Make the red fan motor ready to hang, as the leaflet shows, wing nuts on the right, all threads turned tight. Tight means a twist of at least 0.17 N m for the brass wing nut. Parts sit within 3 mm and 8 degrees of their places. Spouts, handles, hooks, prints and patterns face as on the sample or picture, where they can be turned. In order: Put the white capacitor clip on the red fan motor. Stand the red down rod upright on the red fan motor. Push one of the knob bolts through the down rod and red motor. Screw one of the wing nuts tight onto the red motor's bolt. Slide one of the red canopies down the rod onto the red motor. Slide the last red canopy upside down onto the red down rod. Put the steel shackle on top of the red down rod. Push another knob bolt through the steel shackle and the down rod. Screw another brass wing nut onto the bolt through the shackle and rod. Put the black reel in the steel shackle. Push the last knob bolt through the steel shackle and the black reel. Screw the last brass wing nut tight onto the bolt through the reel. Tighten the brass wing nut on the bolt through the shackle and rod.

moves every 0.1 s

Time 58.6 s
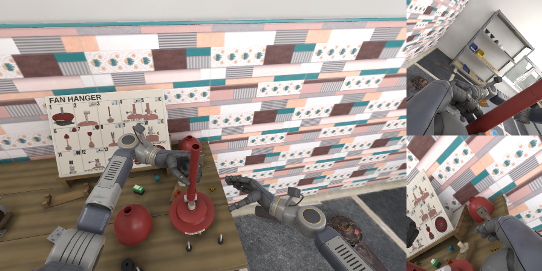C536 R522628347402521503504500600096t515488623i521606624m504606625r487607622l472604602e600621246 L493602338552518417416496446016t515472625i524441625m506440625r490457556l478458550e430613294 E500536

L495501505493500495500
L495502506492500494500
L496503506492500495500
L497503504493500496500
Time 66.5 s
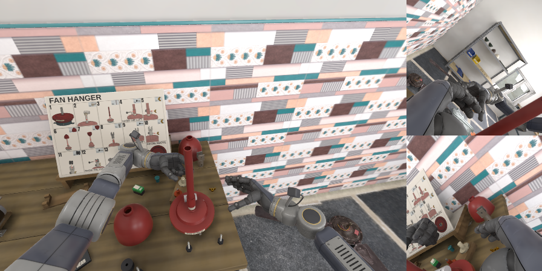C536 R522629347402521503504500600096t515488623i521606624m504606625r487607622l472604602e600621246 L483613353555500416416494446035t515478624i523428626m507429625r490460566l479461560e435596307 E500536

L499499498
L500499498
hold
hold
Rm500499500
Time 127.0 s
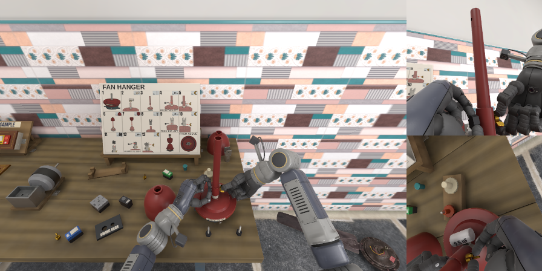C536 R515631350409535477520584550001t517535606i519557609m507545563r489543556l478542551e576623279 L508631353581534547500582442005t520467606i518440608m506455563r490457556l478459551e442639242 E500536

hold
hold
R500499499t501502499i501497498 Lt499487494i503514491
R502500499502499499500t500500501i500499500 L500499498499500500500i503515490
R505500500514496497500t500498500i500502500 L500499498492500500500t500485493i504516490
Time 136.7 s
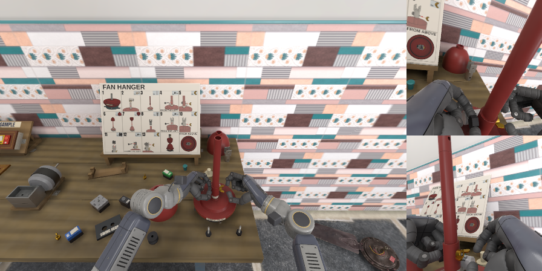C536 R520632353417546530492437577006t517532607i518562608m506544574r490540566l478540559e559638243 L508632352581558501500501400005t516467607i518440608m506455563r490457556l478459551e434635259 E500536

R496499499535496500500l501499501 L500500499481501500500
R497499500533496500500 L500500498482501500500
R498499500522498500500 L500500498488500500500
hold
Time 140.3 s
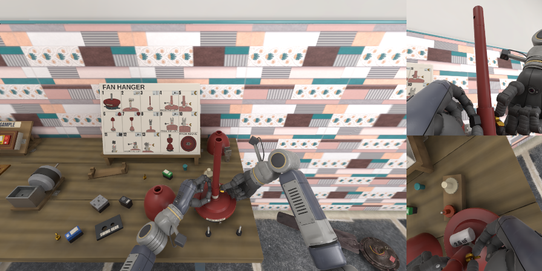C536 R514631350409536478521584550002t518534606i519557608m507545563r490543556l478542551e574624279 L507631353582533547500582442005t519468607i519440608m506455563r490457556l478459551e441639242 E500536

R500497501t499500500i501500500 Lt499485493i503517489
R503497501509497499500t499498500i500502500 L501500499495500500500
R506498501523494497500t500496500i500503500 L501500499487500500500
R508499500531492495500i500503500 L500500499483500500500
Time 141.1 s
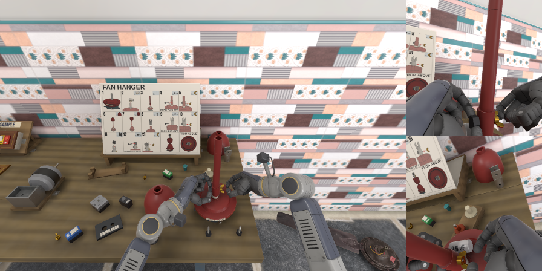C536 R519632352416554492513533594007t517531606i518562608m507544568r490541560l478540554e571633262 L508631353582548532500556417005t518468607i518441608m506455563r490457556l478459551e440638244 E500536

R501499499534488498500m500500505r500500503l500500502 L499500499481500500500
R502499499534490498500m500500502r500500502l500500502 L499500499481500500500
R501499499534493499500m500500502 L499500499480499500500
R499500499534495500500m500500502r500500502 L499500499480499500500
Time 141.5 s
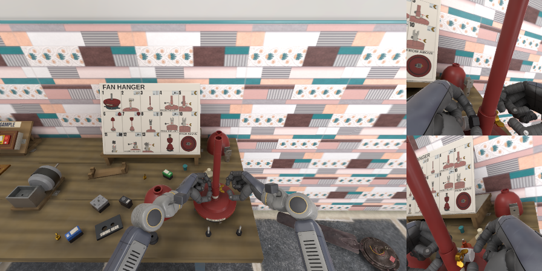C536 R520631352418556509498482598007t517532606i518563608m507544572r490541564l478539558e564637250 L508632352581556516500529404005t518468607i518441608m506455563r490457556l478459551e437638250 E500536

R499501499534495500500r500500502l500500502 L499499499481500500500
R499500499534496500500 L500499500481500499500
R498500499535496500500 L500500499481500499500
R496500499535496500500 L500500499481500500500
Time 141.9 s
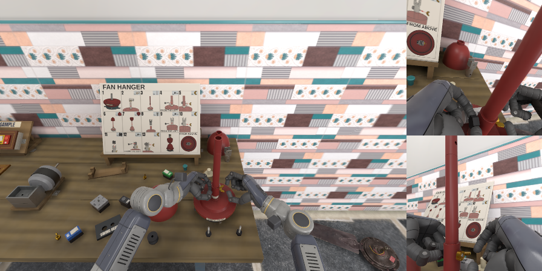C536 R519631353416544532491431572007t517532606i518563608m507544574r490541566l478539559e559638244 L508632351582558498500496400005t518468607i518441608m506455563r490457556l478459551e434635260 E500536

R496499500534496500500 L500500499481500500500
R498498500527497500500l501500500 L500499499486500500500
R500498500514499500500 L500499499494501500500
hold
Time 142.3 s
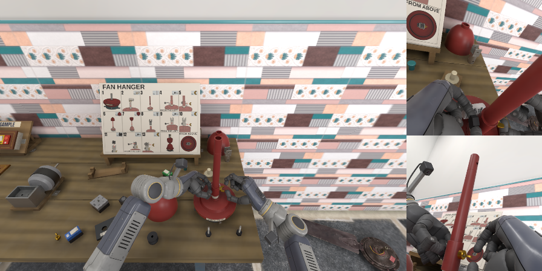C536 R519631354415532542490412547007t517532606i518563608m507544574r490541566l479539559e560638247 L508632351582557488500479402005t518468607i518441608m506455563r490457556l478459551e433632268 E500536

L499499499500500500500
hold
hold
R491500498
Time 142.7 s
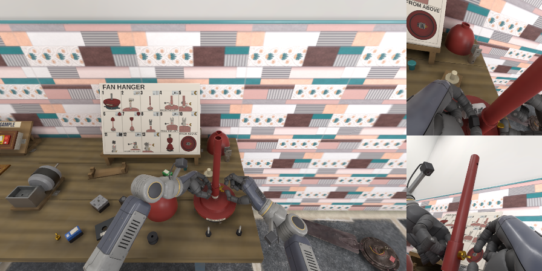C536 R518631354415532542490412547007t517532606i518563608m507544574r490541566l479539559e560638247 L508632351581557488500479402005t518468607i518441608m506455563r490457556l478459551e432632268 E500536

R484500497
R488499497
R496499498500501500500
hold
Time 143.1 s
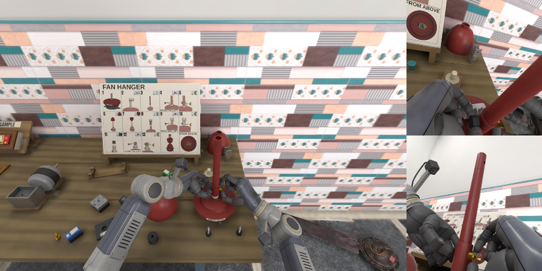C536 R514631353415532542490412547007t517532606i518563608m507544574r490541566l479539559e559638246 L508632351582557488500479402005t517468607i518441608m506455563r490457556l478459551e433632268 E500536

hold
Rt501504501i501495500 L500500499
R500500499498500500500 L500501499503501500500t500487493i503515490
R500500499490501500500t500504500i500495499 L500501499519501500500t500487494i503514491
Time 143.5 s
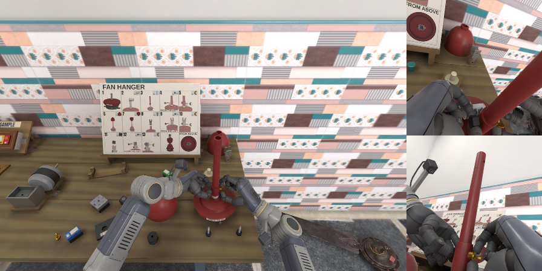C536 R514631353415534541490414550002t518534607i518559608m507544574r490541566l479539559e559638245 L508632351581557490499485401005t517468607i519441608m506455563r490457556l478459551e433632267 E500536

R499501499483502500500t500498499i500499499 L500500499534500500500t501488494e509514458
R500501499482502500500t501502497i501496497m500500499r500500499l500500499 L500500498536500500500t501489495
R500501499484502500500t501506496i501492496m500500497r500500497l500500497 L501500498532500500500i502513492
R500501499486502500500t501506497i501492496 L501500498528500500500
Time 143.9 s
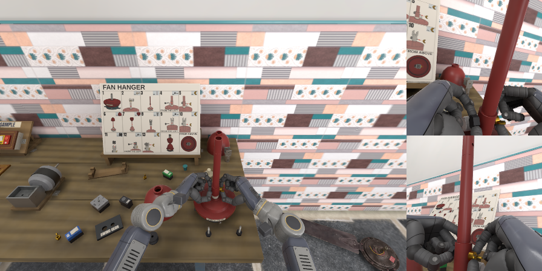C536 R514632353417544534492429570001t518535605i518558608m507544572r490541564l479539558e558638243 L508632353582554519499534406005t518468607i522441608m506455563r490457556l478459551e437637250 E500536

R500500499491501500500t500505498i501492496m500500497r500500497 L500500498518500500500
Rt500502500i501496498m500500497r500500497l501501498
Ri501495498m500500497l501501498 Lt499489495
Rt500503499i501495497m500500497r499500497l500501498
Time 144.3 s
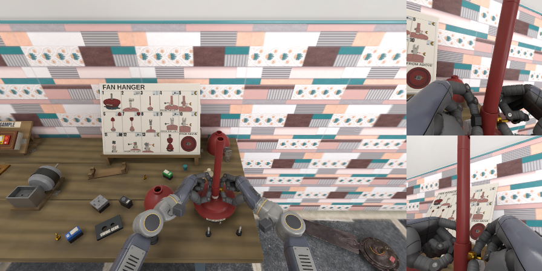C536 R514632353417545532492433574001t518535605i518558608m507544569r491541561l479540555e558639242 L507632353582552525499544410005t519468607i524441608m506455563r490457556l478459551e439638246 E500536

R500500499500500500500t500506498i501493496m500500497r499500497l500500498 L502499497501501500500t500487494i497514491e496500500
R500500499496501500500t501509496i502490494m500500497l500500498 L502499496508501500500t501483491i498518488e496500497
R500500499491501500500t501511495i502488493m500500497r500501497l500501498 L501499497515501500500t502482491
R500499499490501500500t501509496m500500497l500501498 L500501499517500500500
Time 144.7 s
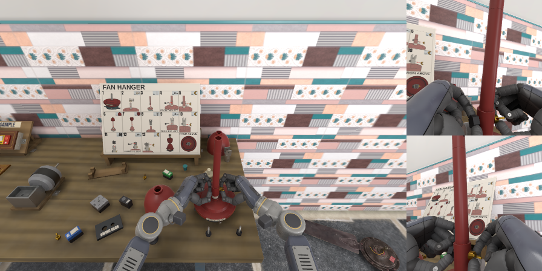C536 R514632353417548529493440580000t518536605i518558608m507544565r490541557l478541552e558639243 L508632353582548531499556417004t519467607i518440608m506455563r490457556l478459551e438638245 E500536

R500499499490502500500e505500501 L500501499518500500500t501483491
R500500499489502500500t501506498i502491495m500501498r500501499l500501499 L500501499519500500500
R500500499489501500500t500502500i501495497 L500501499519500500500
R500500499492501500500r500501499 L500500499514500500500
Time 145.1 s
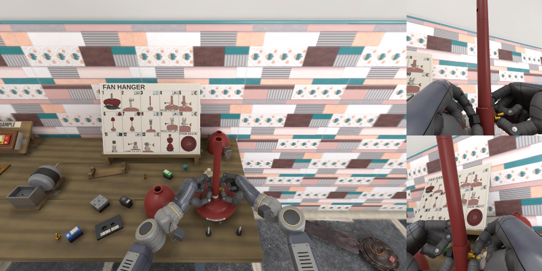C536 R514632353418552523495453588001t517536605i518558608m507545563r490542556l478542551e560638244 L508631353582538543499576435004t520467606i518440608m506455563r490457556l478459551e441638243 E500536

Rt501502499r500501499 L500500499
Rt501503498i501494496
R499500499t501505498i501492496
Rt501507497i502491495
R499500498491501501500t501509496i502489494 L500500499502500500500t498484493i504519487
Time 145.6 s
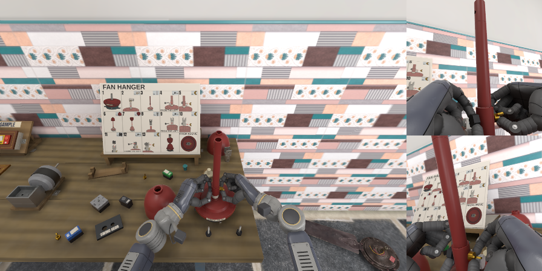C536 R514632353418552522495455589001t517535605i518558608m507545562r490543556l478542551e560638244 L508631353582537544499578437004t520467606i518440608m506455563r490457556l478459551e441638243 E500536

R499500498477502501500t502510495i503488493 L500500499504500500500
R499500499468504500500e510496523 L500500499506500500500
R499500499471504500500t502511495i502486492 L500500499505499500500
R498497497485502500500e501497514
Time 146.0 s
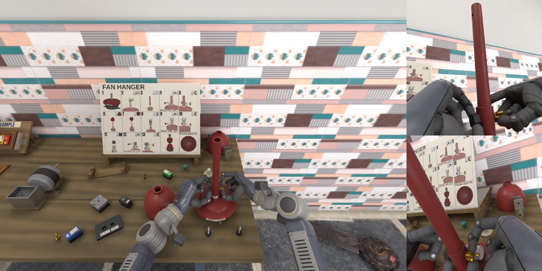C536 R514633352418557505501493600001t517535605i525557608m507545562r490543556l478542551e564637252 L508631353582534546499581442004t521467606i518440609m506455563r490457556l478459551e441638243 E500536

hold
Rt505510496i503488493
Rt504509496i502489493 L500499499501500500500
R500500499496501500500t504508497i501490494 Li504520486
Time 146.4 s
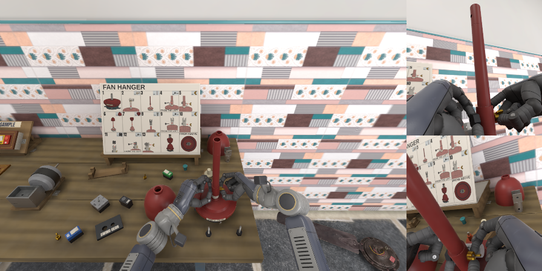C536 R515633352418557503501496600000t517536605i522557608m507545562r490543556l478542551e563637253 L508632353582534546499581442004t521467606i518440609m506455563r490457556l478459551e441639243 E500536

R498498498485505501500t502507497
R500499499475509501500i502492495
R500499499472510501500
R501499500476509501500t504506498
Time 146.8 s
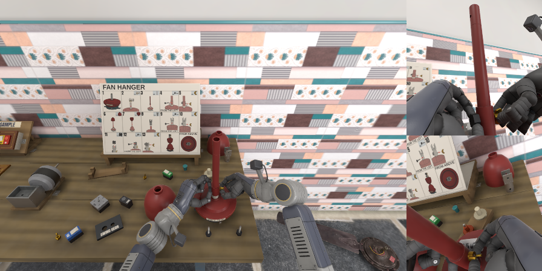C536 R514633351417555494511528595001t516536605i519557609m507545562r490543556l478542551e566635260 L508632353582534546499581442004t521467606i518440609m506455563r490457556l478459551e441639243 E500536

R501499500487505501500
Rt504506498 Lt496485492i504520485
hold
Ri501493495
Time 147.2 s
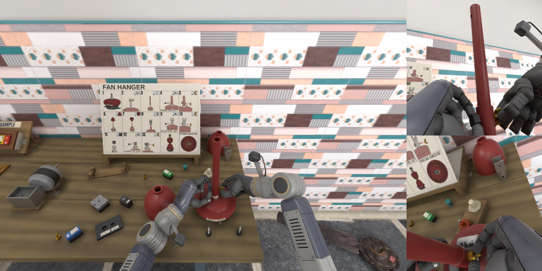C536 R514633351416553491515539591001t516535605i519557609m507545562r490543556l478542551e567633263 L508632353582534546499581442004t521467606i518440609m506455563r490457556l478459551e441639243 E500536

Rt504506498
hold
R501498500498501500500
R501499500480507503500
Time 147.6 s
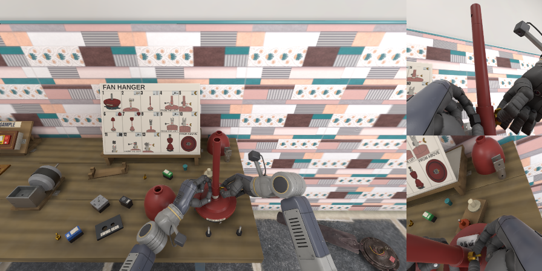C536 R514633351416553490515540590001t516535605i519557609m507545562r490543556l478542551e567633264 L508632353582534546499581442004t521467606i519440609m506455563r490457556l478459551e441639243 E500536

R501499500462514506500
R501498500470511504500
R501498501488505501500
hold
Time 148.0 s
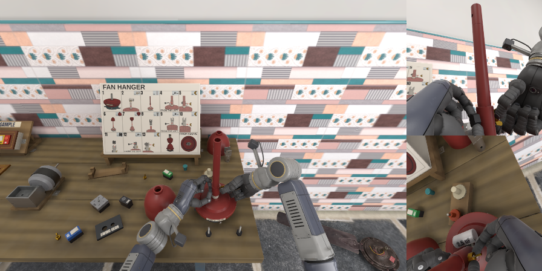C536 R514632350411543484523572566001t516535606i519557608m507545562r490543556l478542551e568629273 L508631353582534546499581442004t521467606i519440609m506455563r490457556l478459551e441638243 E500536

Lt495485493
R501499501498500501500
R502499501482502504500
R502499500466505507500
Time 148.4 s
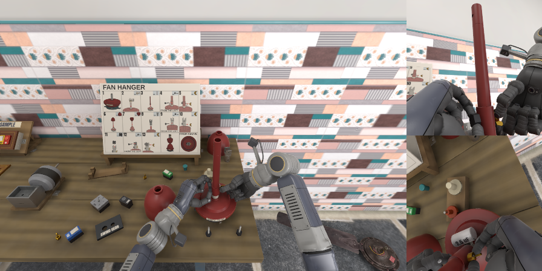C536 R514632350410538480521580557002t516534606i519557608m507545562r490543556l478542551e569627276 L508631354582534546499581442004t521467606i519440609m506455563r490457556l478459551e441639243 E500536

R502498501473504505500e504484524
R502498501489501502500
hold
hold
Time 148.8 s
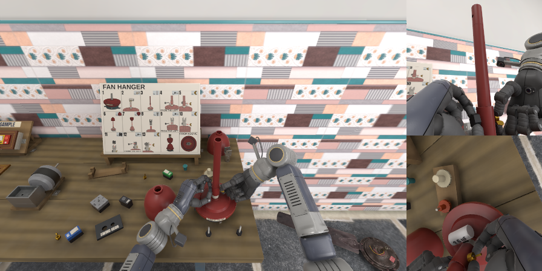C536 R514631350408528474519592535001t516534606i519557608m507545562r490543556l478542551e569623282 L508631353582534546499581442004t521467606i519440609m506455563r490457556l478459551e441639243 E500536

R502499501489502502500
R502499501479503504500
R502498501485502503500 Lt494485493i504520484
R502498501495501502500
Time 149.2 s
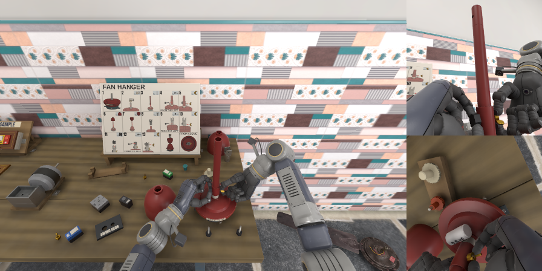C536 R514631349406519472516598515001t516534606i519557608m507545562r490543556l478542551e569620286 L508631353582534546499581442004t520467606i518440608m506455563r490457556l478459551e441639243 E500536

hold
R502499501
Rt505506497i501494497 L501500499503500500500
L501500499513501500500
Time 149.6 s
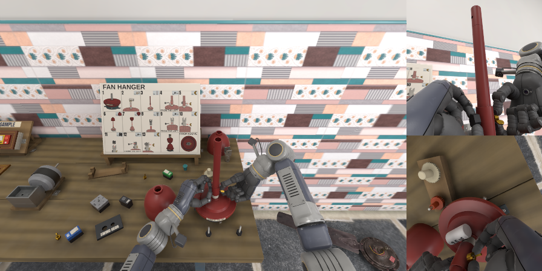C536 R514631350406519472515598515001t516535606i519557608m507545562r490543556l478542551e569620286 L508631353582533547500582443004t520467606i518440608m506455563r490457556l478459551e441639243 E500536

L501500499521501500500
L501499499516500500500
Rt504506497
Ri500495496 L501504499
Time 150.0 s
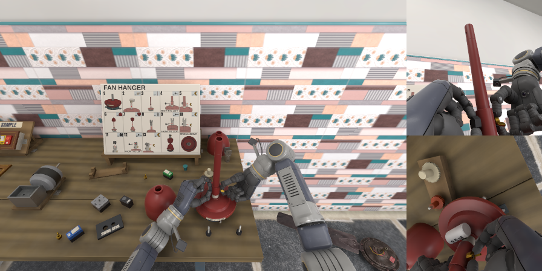C535 R514631351406519472515598515001t518535606i519557609m507545562r490543556l478542551e569620288 L508630355582522553499592462006t516469608i519442608m506455563r490457556l478459551e440638248 E500536

hold
Rt502504498i501496497
R502499504t501501499i501498499
R504497505502500499500t500499500i500501500 L501507500497500499500i504517486
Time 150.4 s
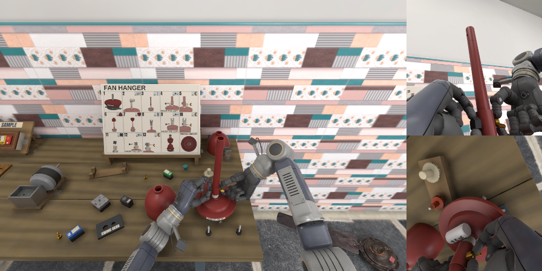C535 R514631351406519472515598515002t518535606i518558609m507545562r490543556l478542551e569620289 L508629355582522553499593463006t515470609i519442608m506455563r490457556l478459551e440638249 E500536

R507498505516498496500t500497501i500501500 L501507501488500500500
R510499505532497493500t500495501i500501499 L501507501479501500500i504516487
R511498501539496492500t500497501i500503499m500499502r500499501l500499501 L501503500477500501500t500484492i504518488
R508498497539494493500t499499500m500499506r500499502l500500503 L501503498477500501500t500485493
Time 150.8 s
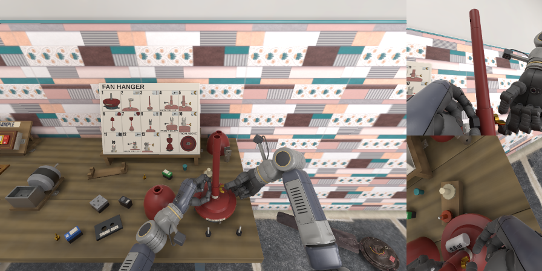C536 R519630351410540481522578558007t518531607i518561609m507545563r490542556l478542552e570625278 L508630353582536544499578438005t515468608i518440607m506455563r490457556l478459551e441639243 E500536

R505499497537491495500r500499505l500499504 L501503498479500501500
R502500499535489496500m499500506r500499504l501498506 L501502499481500500500
R501500500533488496500i500500499m499500506r500499507l501498503 L501502499481500500500
R502500500533487496500l500499502 L501502498481500500500
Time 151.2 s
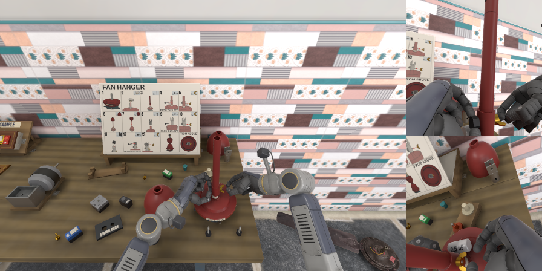C536 R520631352416553491513536593007t517532607i518563608m506544572r490541563l478540557e568633265 L508631353582547532499557418005t515468608i518441607m506455563r490457556l478459551e439638244 E500536

R501500499534487497500m500500504r500499505l500500502 L500502498480500501500e498499509
R500499499537490498500r500500502 L501502498479500501500
R500500499539493499500 L501502498478500500500
R500500499538494499500 L500502498478500500500t501485492i503517489
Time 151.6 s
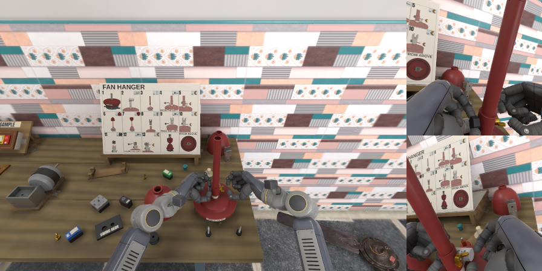C536 R520631353418556511499480598007t517532607i518563608m506544574r490540566l478540559e562637251 L508632352582555516499529404005t515468608i518441607m506455563r490457556l478459551e437638250 E500536

R500500499537495500500l501499501 L500502499478500501500
R498500499537495500500 L500502498479500501500
R497500499537495499500 L500502498479500500500
R496500499537495499500 L501502498479500500500
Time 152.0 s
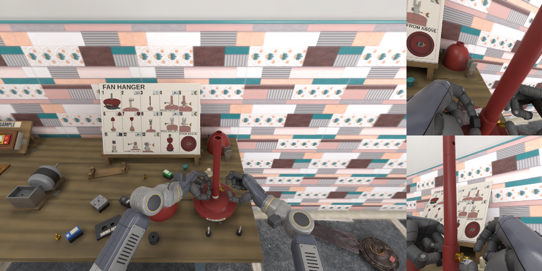C536 R520631353417545533492432572007t517532607i518563608m506544574r490540566l479539560e557638244 L508632352582557498500497400005t515468608i520441607m506455563r490457556l478459551e434635260 E500536

R496500499538495500500 L501501498479501501500
R499499500528497500500 L500501498485501501500t501484491i501516490
R500499500512499500500 L500501498493500500500
hold
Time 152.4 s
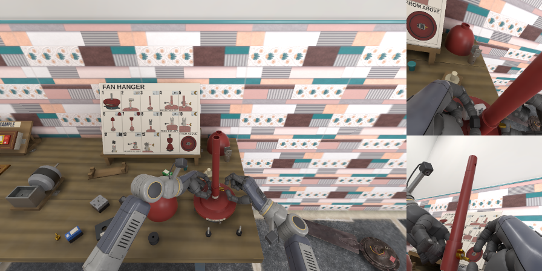C536 R519631354415533542489412547007t517532607i518563608m506544574r490540566l479539560e558638247 L508632351582557488500479402005t515468608i521441607m506455563r490457556l478459551e432632268 E500536

hold
R490499497500498500500
R483500496500497500500 Lt502484492i501516491
R487500496500497500500
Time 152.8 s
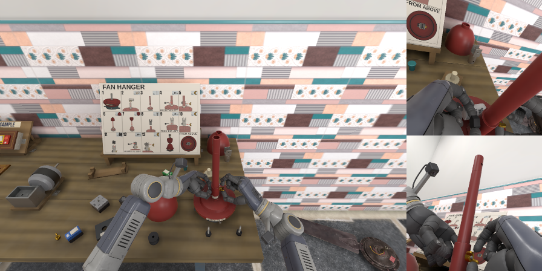C536 R514631353414533539488412547007t517532607i518563608m506544574r490540566l479539560e558638247 L508632351582557488500479402005t515468608i520441607m506455563r490457556l478459551e432632268 E500536

hold
hold
Rt500504500i500496500 L500501498500499500500
R499500500497501500500t500505500i500495500 L500501497500497500500t502486492i502515491
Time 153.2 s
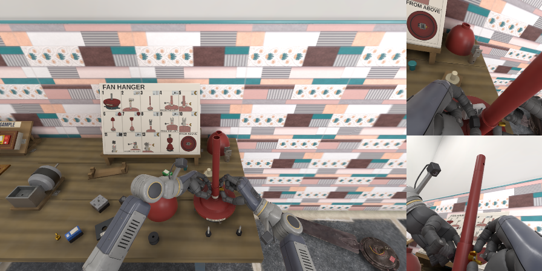C536 R514631353414533539488413547004t517533607i518561608m506544574r490540566l479539560e558638247 L508632351582557489501479402005t516468608i519441607m506455563r490457556l478459551e432632268 E500536

R499501500484502500500 Lt502486493i502514492
R499502500470503499500t500499499i500500499 L501501498500499500500t502487493
R500501500474503499500t501502498i501497498m500500498r500500499l500500499 Li498513493
R500500500488503499500t501507495i501494496m500500497r500500497l500500497 Li495512494
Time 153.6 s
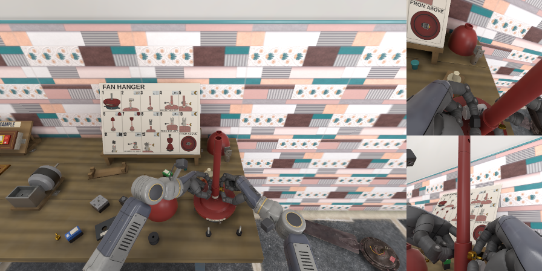C536 R514632353415545529490433574002t518534606i519559607m506544573r490540565l479539559e557638244 L508632351582557490503479402005t516468607i521441608m506455563r490457556l478459551e432632267 E500536

R500499499t501508496i501493497m500500497l501500497 Lt503488494
R500499499500500500500t500503499i500496499m500500497r500500497 Li503513493
Rm500500497r500500497l501501497 L500501499
R499499498492500500500t501505499i501493497m500500497 L500501499515500500500t503483491i504517489
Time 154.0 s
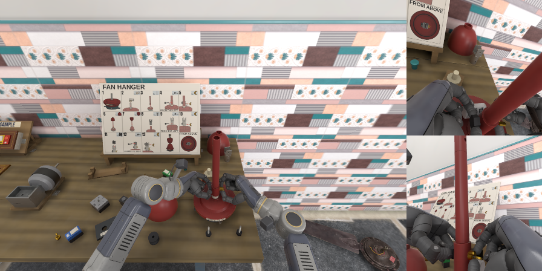C536 R514632353416546528490435575001t517535605i518558607m506544569r491540561l479540555e557638244 L508632351582557492503482402005t517468607i521441608m506455563r490457556l478459551e432632267 E500536

R499499498479502499500t502508497i502492496m500500497r500500497e507499503 L501500499537500501500t502482490i502518488e511516453
R500499499478503499500t502509496i502491495m500500497r500500497l500500498 L500499498538500502500
R500500499488502500500t502510495i502490494m500500497l500500498 L500500498520499501500t502482491
Rt503510495i502488493m500500497r499501497l500500498 L500500499506499500500
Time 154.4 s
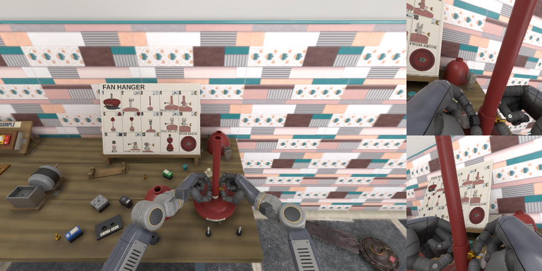C536 R514632353416552519492455589000t517536605i519558608m506544566r491540559l479540553e559638246 L508632352581557515503521402004t518467606i518441608m506455563r490457556l478459551e436637252 E500536

Rt502508496i501490494m500500497l500501498
Rt502507497i501491495
R499498499498500499500t501506497i500492495m500501498r500501499l500501499 L500500499504501500500e496500498
R500499499494501499500t502507497r500502499 L500500498511501500500e497501492
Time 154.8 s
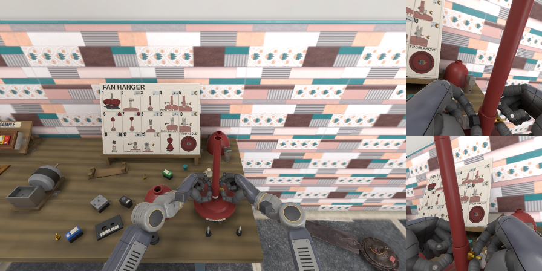C536 R514632353417552518492456590000t516536605i518558608m506544563r490541557l479541551e560638246 L508632352581556516503524403004t518467606i518441608m506455563r490457556l478459551e436637251 E500536

R500499499491502500500t503508496i502491494 L500500498515500500500
R500499499491502500500t503510496i502490494l500501500 L500500498516500500500
R500499499491501500500t503511495i502489493 L501500498517500501500
R500499499490501500500 L501500498517500501500
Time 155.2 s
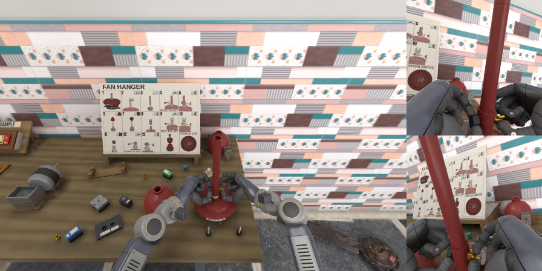C536 R514632352417554513494469595001t516536606i519558607m506545562r490543556l478542551e561638248 L508632352581551529502546411004t518467606i518441608m506455563r490457556l478459551e438638245 E500536

R499499499490501499500t503509496i501491494 L500500498517500500500
R499499499493501499500t503504498i501495496 L500500499513500500500
Rt503506497i501494496
R498500499499500500500t503508496i501493496 L500500499502500500500
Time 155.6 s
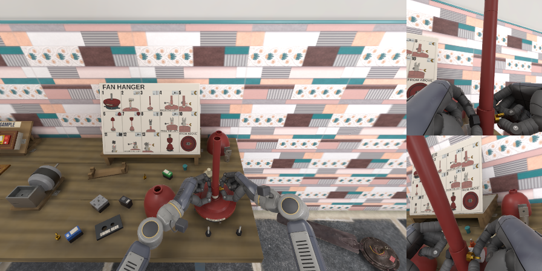C536 R514632352418556508495479598001t516535606i519557606m506545562r490543556l478542551e562637250 L508632353581546537502561421004t519467606i518440608m506455563r490457556l478459551e439638243 E500536

Rt504510495i502491495
Rt504512494i502490494
Rt504513494i502489494
R498499498495501500500t504514493i503488493 L501500498504500500500
R498500499487503500500e500498510 L501500498510500501500
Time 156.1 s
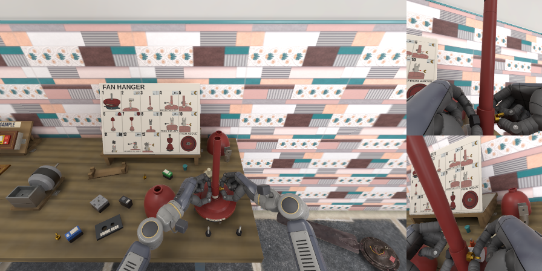C536 R514632352418556507496482598001t516535606i518557607m506545562r490543556l478542551e562637251 L508632353581545538502563422004t519467606i518440608m506455563r490457556l478459551e439638242 E500536

R498500499481504499500 L501500498515500501500
R499500499479504499500e500496520 L501500498517500501500
R499500498478504500500 L501500498517500500500t499484492i504519487
R498500498483503500500i502489494 L500499498512500500500
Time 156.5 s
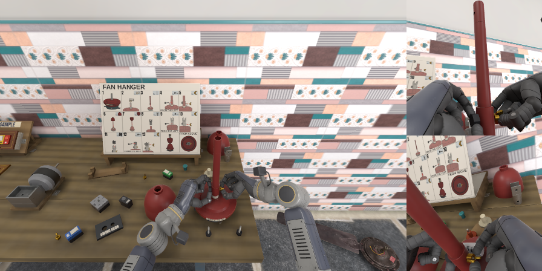C536 R515632352418556495502512599001t514535607i519557606m506545562r490543556l478542551e563636258 L508631353581536547501579438004t521467606i518439609m506455563r490457556l478459551e441639242 E500536

L500499498506499500500
hold
hold
R499501498497501500500
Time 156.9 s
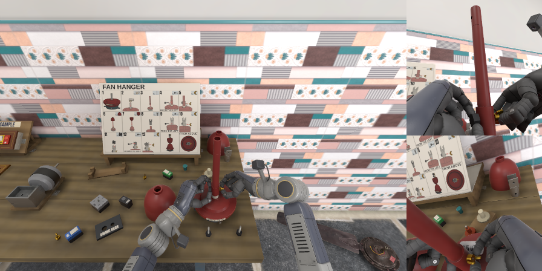C536 R515632352418556492503518598002t513535607i519557606m506545562r490543556l478542551e564635260 L508631353580533549502581442004t521467606i518439609m506455563r490457556l478459551e441639241 E500536

R499501497484507501500
R499501497473511501500t509514492i502490495
R499500497480508500500 Lt497484493i505521485
R499500497492504500500
